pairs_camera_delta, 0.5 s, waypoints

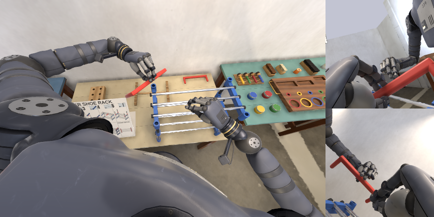R 103 -8 455, -64 -29 71, -37 -69 -62, 0, tips 13 41 124, 24 47 125, 6 51 124, -10 41 61, -21 40 55. L -54 -120 485, 53 79 30, -61 11 79, 12, tips 15 -31 124, 23 -59 125, 6 -59 125, -10 -43 56, -22 -42 51. Base. Head 25 63. Camera 820, 0 -45 -89

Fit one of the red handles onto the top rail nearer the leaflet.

R: position x=+0 y=+0 z=+0 thumb thumb_x=+0 thumb_y=+3 thumb_z=-1 index index_x=+1 index_y=+3 index_z=+0 middle middle_x=+0 middle_y=-1 middle_z=+0 ring ring_x=+0 ring_y=+0 ring_z=+0 little little_x=+1 little_y=+1 little_z=+0 | L: position x=+6 y=+28 z=-12 rotation rx=-4.3 ry=+17.1 rz=-27.2 grip=-12 thumb thumb_x=+3 thumb_y=-26 thumb_z=-11 index index_x=-2 index_y=+13 index_z=-5 middle middle_x=+0 middle_y=+13 middle_z=-6 ring ring_x=+0 ring_y=+0 ring_z=+0 little little_x=+0 little_y=+0 little_z=+0 | base forward=+0 left=+0 turn_left=+0.0
